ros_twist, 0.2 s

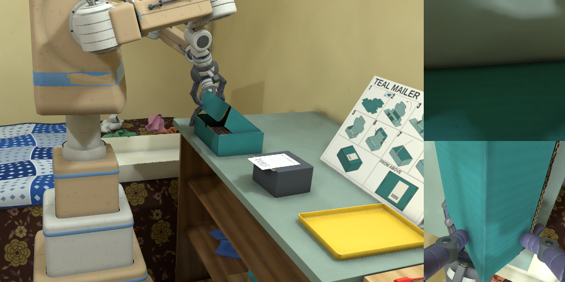R 416 60 959, 33 32 -89, -93 -5 -36, 51, tips 0 -34 147, 0 34 147. L 463 99 852, -3 -73 -68, 100 -4 0, 126, tips 0 86 138, 0 -94 134. Base. Camera -77 -1314 1336, 33 88 -34, 94 -33 5

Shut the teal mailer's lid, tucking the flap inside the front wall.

right_twist: {linear: {x: 0.002, y: 0.005, z: -0.044}, angular: {x: -0.07, y: -0.12, z: -0.01}}
right_gripper: {position: 0.050}
right_thumb: {thumb_x: 0.000, thumb_y: 0.000, thumb_z: 0.000}
right_index: {index_x: 0.000, index_y: 0.000, index_z: 0.000}
left_twist: {linear: {x: 0.002, y: 0.001, z: -0.001}, angular: {x: 0.00, y: 0.00, z: 0.00}}
left_gripper: {position: 0.126}
left_thumb: {thumb_x: 0.000, thumb_y: 0.000, thumb_z: 0.000}
left_index: {index_x: 0.000, index_y: 0.000, index_z: 0.000}
cmd_vel: {linear: {x: 0.000, y: 0.000}, angular: {z: 0.00}}
